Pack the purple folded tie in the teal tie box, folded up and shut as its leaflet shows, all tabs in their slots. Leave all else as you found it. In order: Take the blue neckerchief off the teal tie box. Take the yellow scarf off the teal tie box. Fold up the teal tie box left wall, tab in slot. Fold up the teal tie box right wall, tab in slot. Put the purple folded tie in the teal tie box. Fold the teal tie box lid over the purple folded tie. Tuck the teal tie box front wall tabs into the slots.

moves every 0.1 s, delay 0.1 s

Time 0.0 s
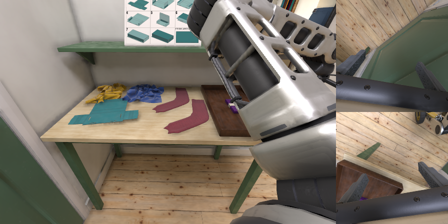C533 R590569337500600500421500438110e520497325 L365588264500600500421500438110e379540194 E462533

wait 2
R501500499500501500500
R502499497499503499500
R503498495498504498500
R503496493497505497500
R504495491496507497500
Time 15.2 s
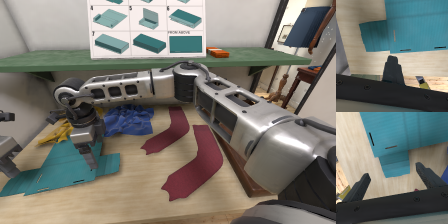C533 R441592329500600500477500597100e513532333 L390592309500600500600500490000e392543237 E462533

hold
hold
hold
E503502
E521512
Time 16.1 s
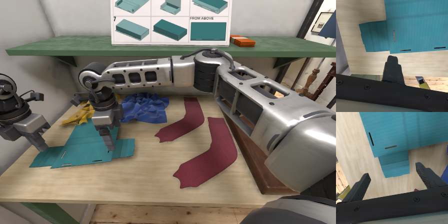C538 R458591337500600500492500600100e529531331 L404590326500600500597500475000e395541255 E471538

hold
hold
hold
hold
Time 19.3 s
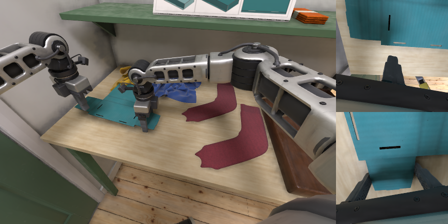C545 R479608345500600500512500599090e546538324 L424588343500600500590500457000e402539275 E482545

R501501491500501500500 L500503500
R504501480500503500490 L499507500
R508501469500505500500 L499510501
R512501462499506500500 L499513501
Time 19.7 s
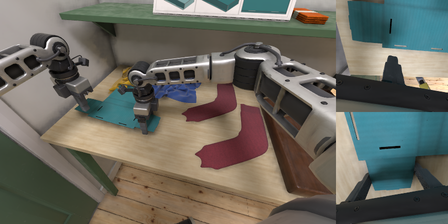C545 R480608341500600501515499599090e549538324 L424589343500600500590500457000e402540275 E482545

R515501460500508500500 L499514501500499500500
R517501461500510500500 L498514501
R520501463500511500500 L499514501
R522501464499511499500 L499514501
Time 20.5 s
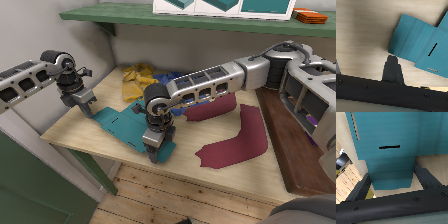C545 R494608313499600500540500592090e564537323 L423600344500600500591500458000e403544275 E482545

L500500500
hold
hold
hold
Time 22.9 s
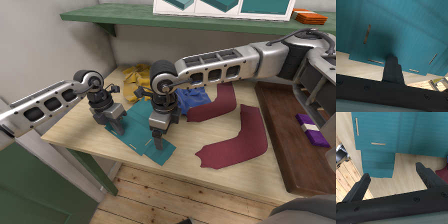C545 R496595324500600504533496594100e568531323 L456607330522597490588476458000e406554274 E481545

R491490559505507500500
R490494559506505500500
R490497559507503500500
R491499558507501500500
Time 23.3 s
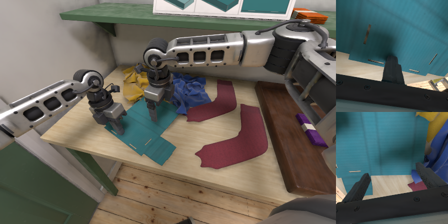C545 R492591349501599512542489590100e562528324 L456607330522597490588476458000e406554274 E482545

R492500554506500500500
R492500548506499500500
R493500539505499500500
R495501529504500500500
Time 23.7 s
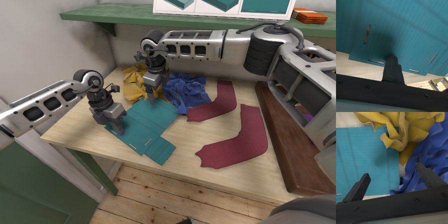C545 R489591370501598520542482589100e552529325 L456607330522597490588476458000e406554274 E481545

R497501516
hold
R499501501
hold
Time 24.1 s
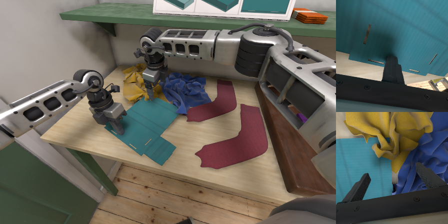C545 R488590376501597522543479588100e547530325 L456607330522597490588476458000e406554274 E482545

hold
hold
R500501501
R500502502
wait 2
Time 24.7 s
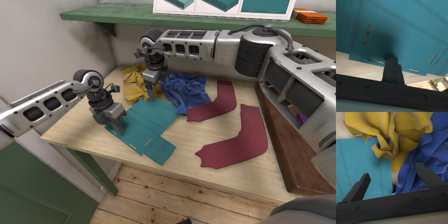C545 R488591376501597522543479588100e547530325 L456607330522597490588476458000e406554274 E482545

R499500500
hold
R508502499501506503466
R523506496503518508500
R539509493505529513500
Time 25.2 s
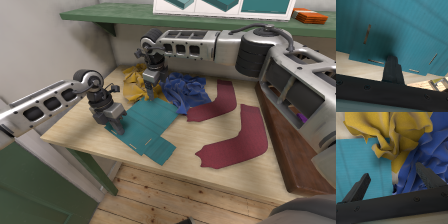C545 R491591376500597524549479584076e555530325 L456607330522597490588476458000e406554274 E482545

R549511491505537517500
R550515492504538519500
R543520495502534518500e551510482
R529525500501524513500e530511487
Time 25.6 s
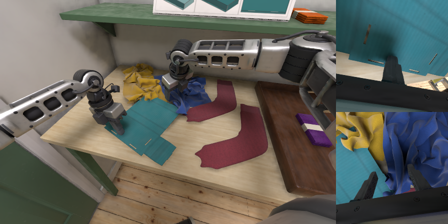C545 R509596372492594533585490552066e576533320 L455607330522597490588476458000e406554274 E482545

R511528507500511506500e507512496
R500524508e493509503
Re495505502
hold
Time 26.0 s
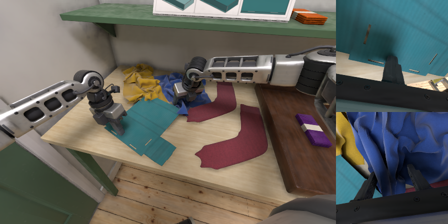C545 R516606374488593535595500532066e582538318 L456607330522597490588476458000e406554274 E482545

hold
R500502501
R500501501500500500497
hold
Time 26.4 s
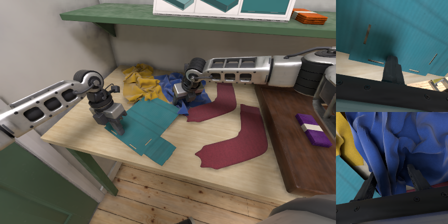C545 R516607374488593536595500532066e582538318 L456607330522597490588476458000e406554274 E482545

R500501501500500500497
hold
R500501500500500500497
hold
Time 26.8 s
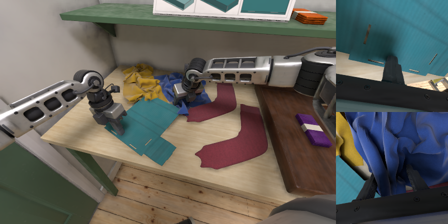C545 R516607374488593536595500532060e582538318 L456607330522597490588476458000e406554274 E482545

R500501501500500500497
hold
R499501501500500499497
hold
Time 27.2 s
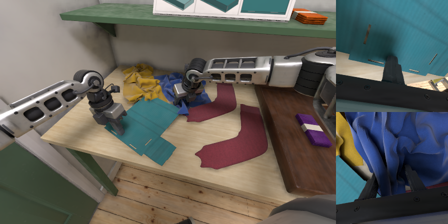C545 R516607374488592536595500532051e582538318 L456607330522597490588476458000e406554274 E482545

R500501500500500500497
hold
R500501501499500500497
hold
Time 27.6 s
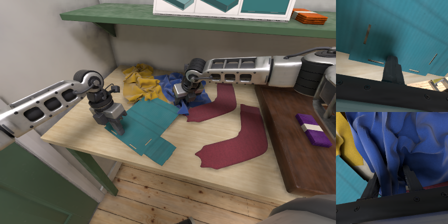C545 R516607374488592536595500532048e582538318 L456607330522597490588476458000e406554274 E482545

R500501501500500500497
hold
R500501500500500500497
hold
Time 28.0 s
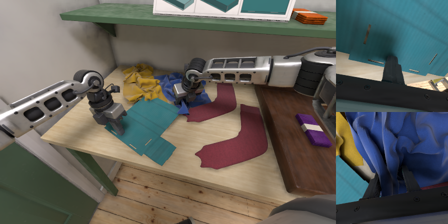C545 R516607374488593536595500532042e582538318 L456607330522597490588476458000e406554274 E482545

R500501501500500500497
hold
R500501501500500500497
hold
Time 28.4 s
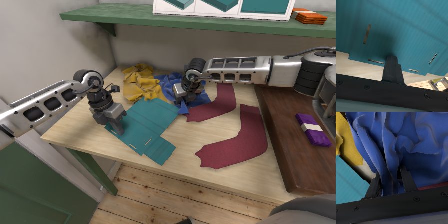C545 R516607374488593536595500532033e582538318 L456607330522597490588476458000e406554274 E482545

R499501500500500500497
hold
R500501501500500500497
R500501501
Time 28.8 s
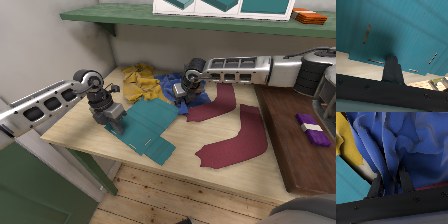C545 R516607374488592536595500532030e582538318 L456607330522597490588476458000e406554274 E482545

R500501501499500500497
hold
R500501500500500500497
hold
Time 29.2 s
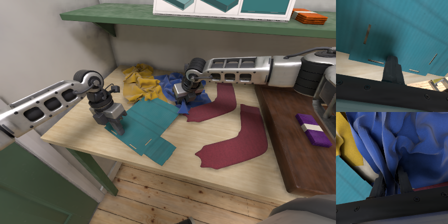C545 R516607374488593536595500532022e582538318 L456607330522597490588476458000e406554274 E482545

R500501501500500500497
hold
R499501501500500500497
hold
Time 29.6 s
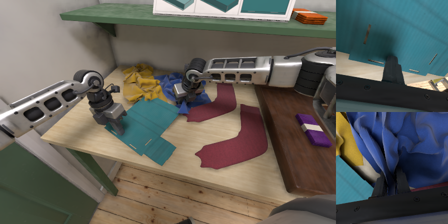C545 R516607374488593536595500532019e582538318 L456607330522597490588476458000e406554274 E482545

R500501500500500500497
hold
R500501501500500499497
hold
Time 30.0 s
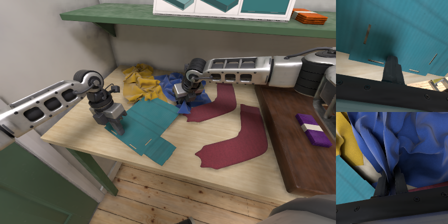C545 R516607374488592536595500532013e582538317 L456607330522597490588476458000e406554274 E482545

R500501501499500500497
hold
R500502501500501500497
hold
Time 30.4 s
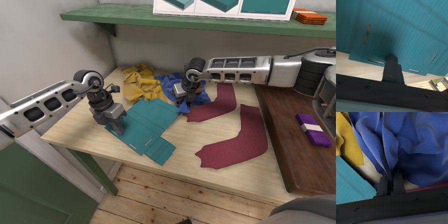C545 R515606374488593536595500532003e582538318 L456607330522597490588476458000e406554274 E481545

hold
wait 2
R501503500499499500506
hold
hold
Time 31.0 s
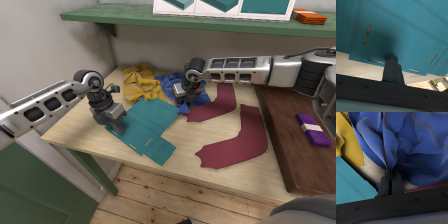C545 R516606374488592536595500532003e582538318 L456607330522597490588476458000e406554274 E482545

R500502501
R498499505501501500500
R494495511503501500500
R491490516504500501500
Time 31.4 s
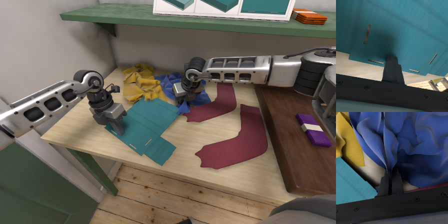C545 R514606376488592538595500531003e580538318 L456607330522597490588476458000e406554274 E481545

R490487518505499501500
R493490513504500501500
hold
hold
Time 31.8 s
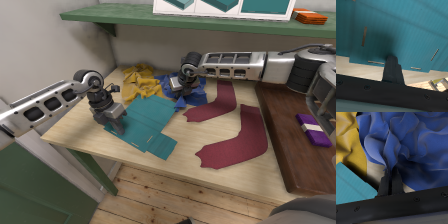C545 R512602381487590542595499532003e578537319 L456607330522597491588476458000e406554274 E482545

hold
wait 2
R510502493 L499509498
R520503484
R525504480 L499510498
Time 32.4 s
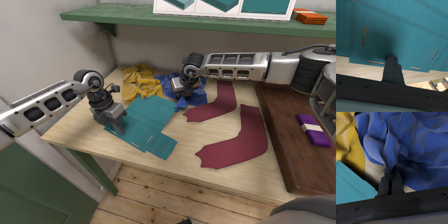C545 R516602377487589543595499531003e583537317 L456607331522597491588476458000e406554274 E482545

R524503482e525495487
R521502491
R518501500499500500506
R513501504
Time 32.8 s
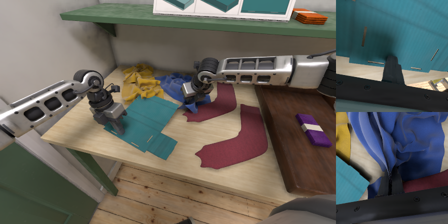C545 R525603373486590542595500532003e592536312 L456607331522597490588476458000e406554274 E482545

R510500507
R508501507
R508501506
R505501504
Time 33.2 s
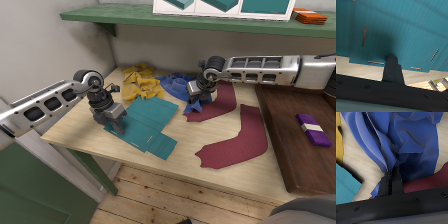C545 R529603375486590542595500532003e593536311 L456607331522597490588476458000e406554274 E482545

hold
hold
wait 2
R491497511504500499500
R481493522507501498500
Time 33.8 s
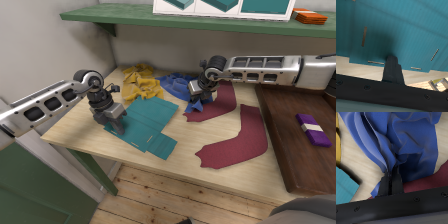C545 R530603375486590542595500532003e593536311 L456607331522597490588476458000e406554274 E482545

R473492530509501498500
R469492533510501499500
R465493532510500500500
R462495531509499501500e462502515
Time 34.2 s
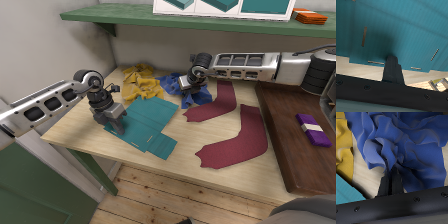C545 R517599389489583554595493530003e579537319 L456607331522597490588476458000e406554274 E482545

R459497529508499503500
R458498528508499504500
R456501524508498505500
R455502521508497506500
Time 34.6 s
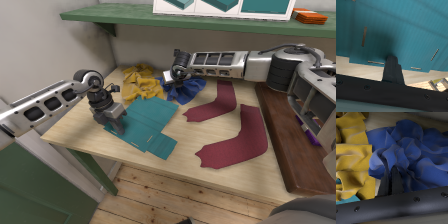C545 R502597399485577562595493530003e566539323 L456607331522597490588476458000e406554274 E482545

R458503517507496507500
R462504513507496507500
R469504509506496506500
R476503506504497505500
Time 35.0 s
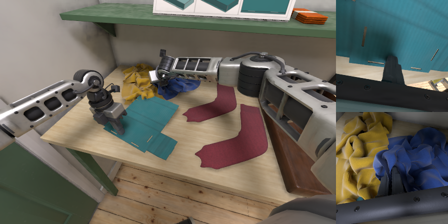C545 R483599407474567569594499535003e549545323 L456607331522597490588476458000e406554274 E481545

R487502504
hold
R500501501501500500500
hold
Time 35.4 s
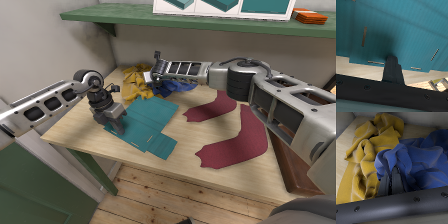C545 R478599408471565571593501537003e546546323 L456607331522597490588476458000e406554274 E482545

hold
hold
R514504498496501497500
R528507496493501494500
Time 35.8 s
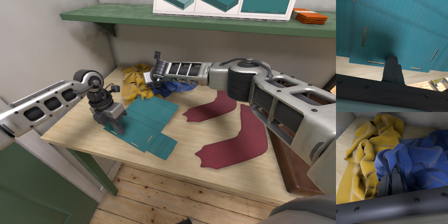C545 R478599408471564571593501537003e548546323 L456607331522597490588476458000e406554274 E481545

R532507496493501494500
R526506496494501494500
R515504497
hold
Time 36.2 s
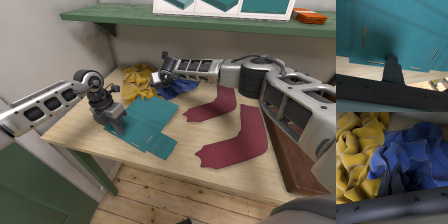C545 R490601406478572565593496536003e554544323 L456607331522597490588476458000e406554274 E481545

hold
R499501501499500500500
R499501501
hold
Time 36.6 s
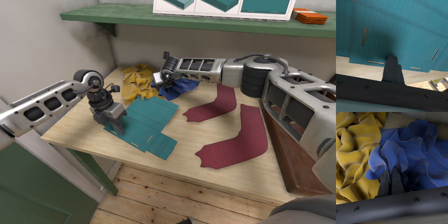C545 R491602406479573565593496535003e555544323 L456607331522597490588476458000e406554274 E482545

hold
R500501501500500500540
R500501501500500500540
R500501501500500500529
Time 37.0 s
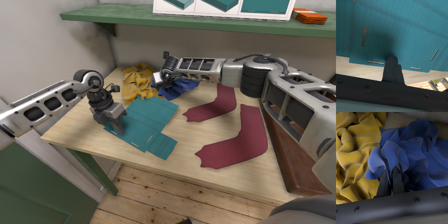C545 R491601406479573564593496536021e555544323 L456607331522597490588476458000e406554274 E482545

hold
hold
R501494495e508492500
R504483488
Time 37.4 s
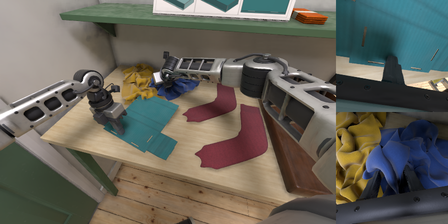C545 R491601406479573564593496536050e555544323 L456607331522597490588476458000e406554274 E482545

R501477480498501500500
R494478473494503499500
R483487472491504499500
R476497475489505499500
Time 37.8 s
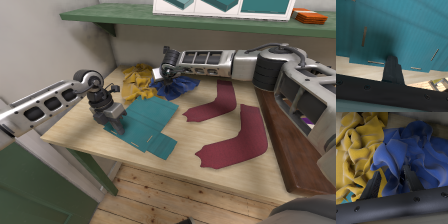C545 R490592396481576561594497533050e559537324 L456607331522597490588476458000e406554274 E481545

R475504479489504499500
R479504484491504499500
R487503490494503499500
hold
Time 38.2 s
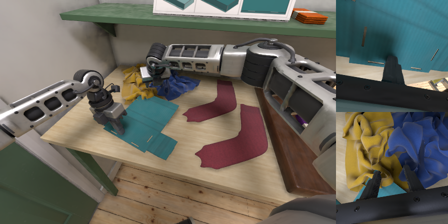C545 R482592388485584552596500528050e552537324 L456607331522597490588476458000e406554274 E482545

hold
hold
hold
R492509494499510500500
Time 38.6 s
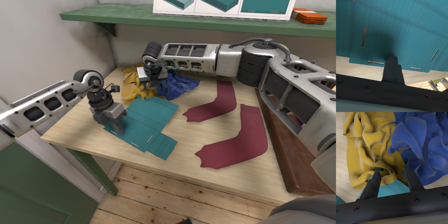C545 R480592387486585550596500527050e550537324 L456607331522597490588476458000e406554274 E482545

R485518490499519500500
R486525497499515500500
R494525508500507500500
R498517508500503500500
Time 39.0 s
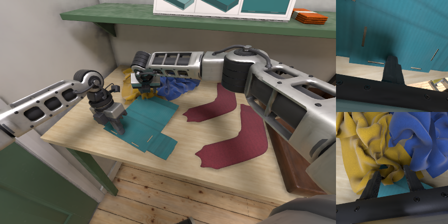C545 R476601386496586551600501507050e540541323 L456607331522597490588476458000e406554274 E482545

hold
hold
R500501501
R500501501500499500490
